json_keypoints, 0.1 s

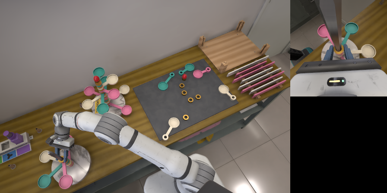R 437 540 152, -55 44 -70, 62 78 1, 33. Base. Camera 33 199 1193, 46 -17 -87, -42 -91 -5
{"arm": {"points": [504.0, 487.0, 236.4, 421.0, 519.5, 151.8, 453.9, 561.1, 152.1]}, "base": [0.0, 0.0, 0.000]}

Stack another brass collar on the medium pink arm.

{"arm": {"points": [504.2, 487.3, 233.2, 423.1, 522.1, 148.5, 452.3, 559.1, 148.8]}}
